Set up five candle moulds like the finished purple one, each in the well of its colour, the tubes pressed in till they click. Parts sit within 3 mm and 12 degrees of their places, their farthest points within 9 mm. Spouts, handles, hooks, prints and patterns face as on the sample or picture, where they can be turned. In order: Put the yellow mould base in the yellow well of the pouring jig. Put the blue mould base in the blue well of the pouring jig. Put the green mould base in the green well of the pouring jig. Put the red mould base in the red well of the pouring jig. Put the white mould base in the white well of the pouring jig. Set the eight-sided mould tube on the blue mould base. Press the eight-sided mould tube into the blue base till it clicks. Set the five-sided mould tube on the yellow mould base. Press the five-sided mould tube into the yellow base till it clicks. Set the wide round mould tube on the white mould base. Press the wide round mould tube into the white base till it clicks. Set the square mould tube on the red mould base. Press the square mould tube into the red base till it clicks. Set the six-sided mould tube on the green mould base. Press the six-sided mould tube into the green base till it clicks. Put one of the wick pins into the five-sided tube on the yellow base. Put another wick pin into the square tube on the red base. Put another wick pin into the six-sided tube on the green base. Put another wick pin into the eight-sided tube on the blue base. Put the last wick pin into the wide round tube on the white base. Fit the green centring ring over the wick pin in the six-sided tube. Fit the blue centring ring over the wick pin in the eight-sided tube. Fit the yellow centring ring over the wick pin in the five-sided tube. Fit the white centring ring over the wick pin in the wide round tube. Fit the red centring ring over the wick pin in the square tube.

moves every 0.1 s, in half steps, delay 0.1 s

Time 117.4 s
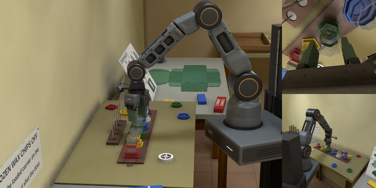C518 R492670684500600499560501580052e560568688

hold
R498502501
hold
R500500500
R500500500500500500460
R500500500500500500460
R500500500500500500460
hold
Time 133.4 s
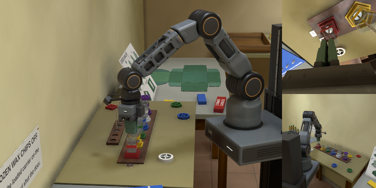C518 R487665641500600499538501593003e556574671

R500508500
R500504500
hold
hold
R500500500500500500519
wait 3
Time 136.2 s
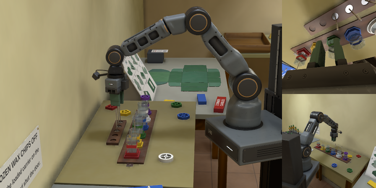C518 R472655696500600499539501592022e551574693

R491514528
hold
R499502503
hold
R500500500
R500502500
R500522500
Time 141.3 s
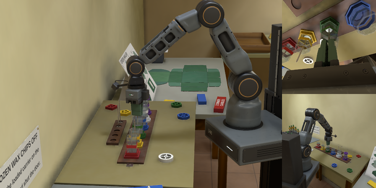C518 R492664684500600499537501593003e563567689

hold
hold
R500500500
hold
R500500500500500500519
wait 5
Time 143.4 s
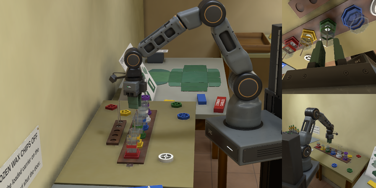C518 R488656690500600499538501593022e562567691

R449496570
R450500568
R456504559501502502500
R464506549
R476510533
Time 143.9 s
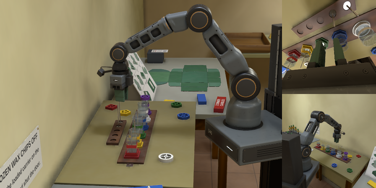C518 R475655708500600499539501592022e552574698

R484514519500502500500
R493508509
hold
R500500500
hold
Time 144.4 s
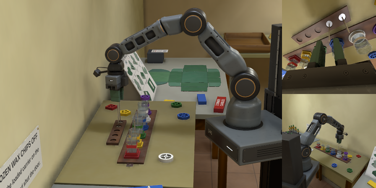C518 R472657712500600499540501592022e550576699

R500504500
R500524500
R500548500
R500552500
R500540500
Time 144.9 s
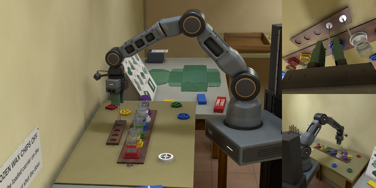C518 R472664712500600499540501592022e547578699

R500522500
hold
R500500500
hold
R500500500500500500478
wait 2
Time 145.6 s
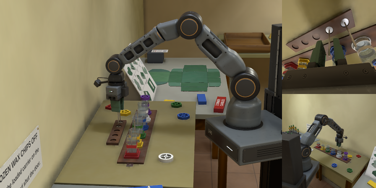C518 R472668712500600499540501592021e546579699

hold
hold
hold
R500496500
R500480500
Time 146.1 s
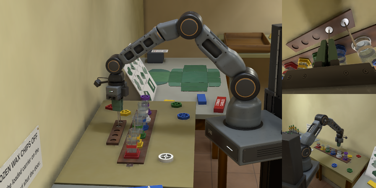C518 R472668712500600499540501592003e546579699

R500460500
R502444499
R508436498500498500500
R523430496
R539428491
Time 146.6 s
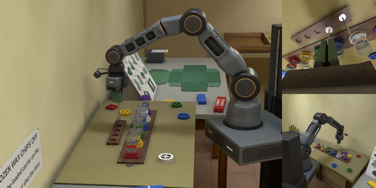C518 R472657711499600499539501592003e551575699

R559444486
R574468483
R574488483501498497500
R563500485
R542510489
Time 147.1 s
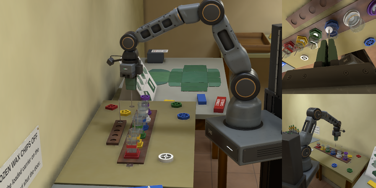C518 R490644707500600499538501592003e570564695

R525514494
R511510498
hold
hold
hold
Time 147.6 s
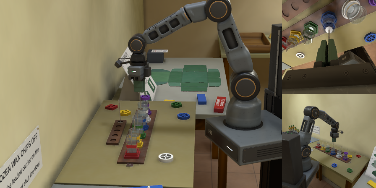C518 R495647706500600499538501592003e572563695

R499518498
R501536497
R500550500501500502500
R500556500
R500556500
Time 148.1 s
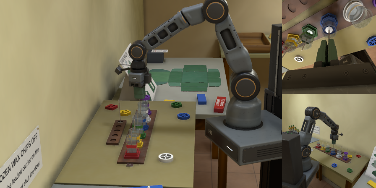C518 R495655706500600500538500592003e570564695

R500548500
R500536500
R500524500
R500514500
R500508500
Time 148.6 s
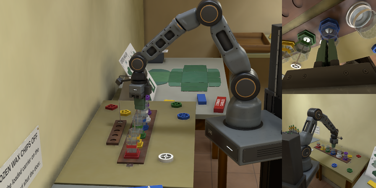C518 R495666706500600500538500592003e564566696

R500504500
hold
hold
R500502500500500500519
hold
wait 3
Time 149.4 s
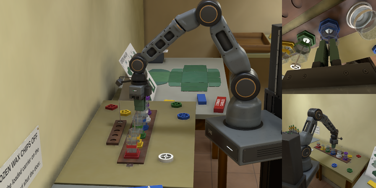C518 R495667706500600500538500592013e563567696

hold
R500494500
R500484500
R500470500
R500458500
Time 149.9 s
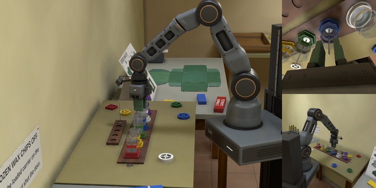C518 R495665706499600500538500592022e564566696

R487458510
R467466527
R447476544
R432486555
R430496554500502500500
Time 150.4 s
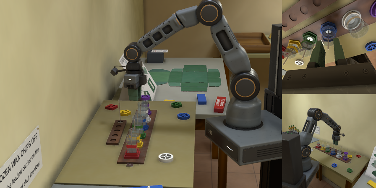C518 R486655713500600500538501592022e560569699

R437504550
R453508538
R471512525
R486512511
R495506503
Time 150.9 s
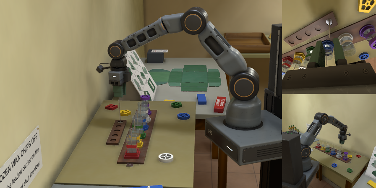C518 R473657723500600499539501592022e550576703

hold
R500500500
hold
R500514500
R501536502498502501500
R499550503
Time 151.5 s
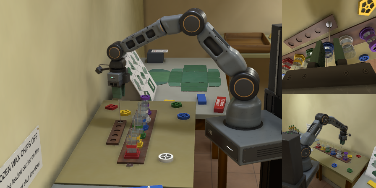C518 R473658724500600500539501592022e550577704

R500546500500500500500
R502532499
R500512500
hold
hold
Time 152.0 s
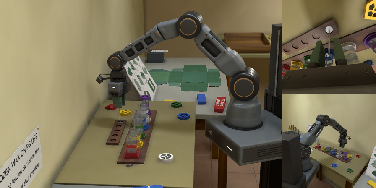C518 R473668724499600499539501592022e547580705

hold
R500500500500500500478
hold
hold
hold
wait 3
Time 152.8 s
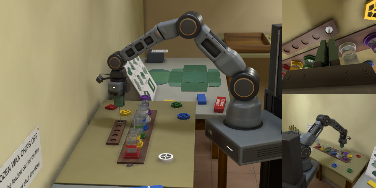C518 R473668724499600499539501592004e547580705

hold
R500490500
R500472500
R502452499
R504436500
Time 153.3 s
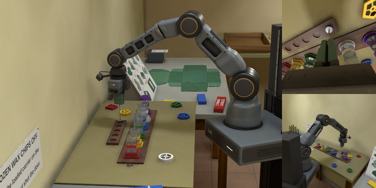C518 R473664724499600499539501592003e548579704

R515428502
R532422506
R552432509500498500500
R572450511
R580472513
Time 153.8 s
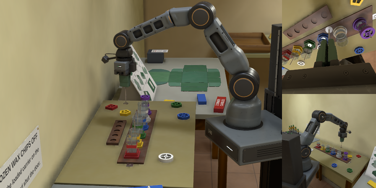C518 R482645725499600499539501592003e558570702

R574486511
R556500508
R536510506501498497500
R518510503
R505504501500500500500
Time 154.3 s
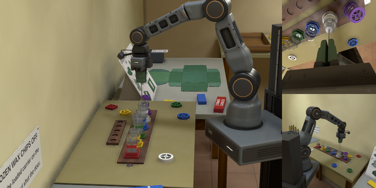C518 R498644728499600499538501593003e572563700

hold
R500500500
hold
R500510500
R500526500
R500546500
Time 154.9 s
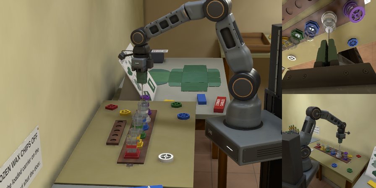C518 R498645728499600499538501592003e572563701

R500562500
R500568500
R500564500
R500550500
R500532500
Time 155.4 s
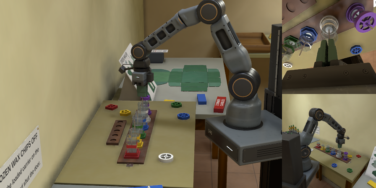C518 R498661728499600499538501592003e566566703

R500520500
R500512500
R500506500
hold
hold
R500502500500500500540
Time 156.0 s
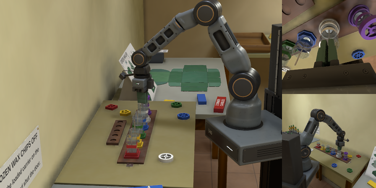C518 R498666728499600500538501592003e564567704

R500502500500500500540
R500502500500500500540
R500502500499500498540
R500500500500500500540
R500498500500500500540
R500498500500500500539
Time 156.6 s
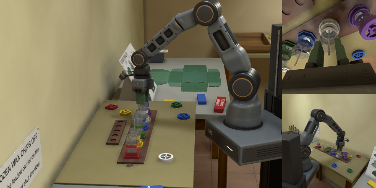C518 R498666728499600500538501592032e564568704

hold
hold
hold
hold
hold
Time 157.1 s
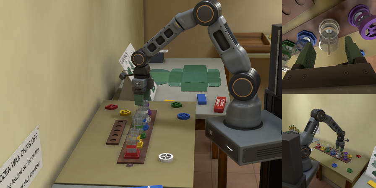C518 R498666728499600499538501592067e564568704

R500496500
R500486500
R500472500
R500460500
R509460511
R525466529
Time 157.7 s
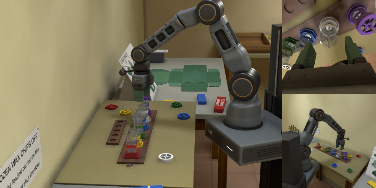C518 R498660728499600499538501592067e566566703

R542480550
R556498566500502500500
R561512575
R562520577
R562524577
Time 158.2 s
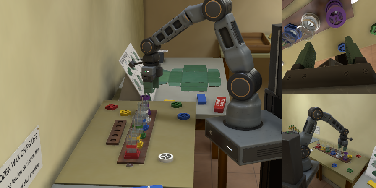C518 R510657743499600499539501592067e573564706

R562524577502502499500
R561524575
R560528573
R559538572500502500500
R556546569
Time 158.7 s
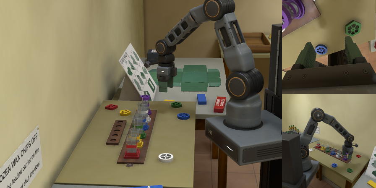C518 R528665766499600500540501592067e576566717

R546554557502502499500
R531560540
R518556522
R508542509
R504524502500502500500
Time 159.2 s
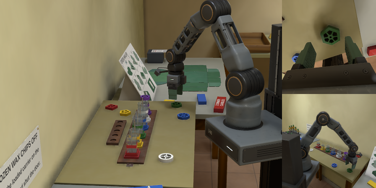C518 R537678778499600500541501591067e574571726

R500510500
hold
hold
hold
R500516500
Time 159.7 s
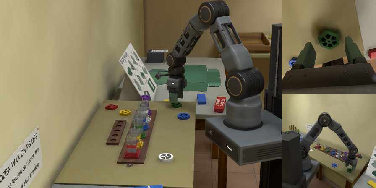C518 R538682778499600500542501591067e573572728

R500532500
R500536500
R500528500
R500514500
R500504500
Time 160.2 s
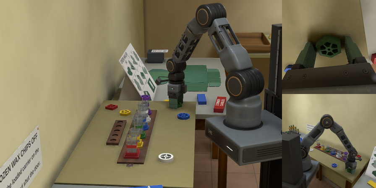C518 R538689778499600500542501591067e571575731

hold
hold
R500500500500498500460
R500500500500498500460
R500500500500500500460
R500500500500500500460
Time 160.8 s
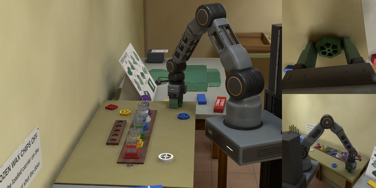C518 R538689778499600500541501591057e571576731

R500500500500500500460
R500500500500500500490
R500492500500500500490
R500480500500500500490
R494466490500502500500
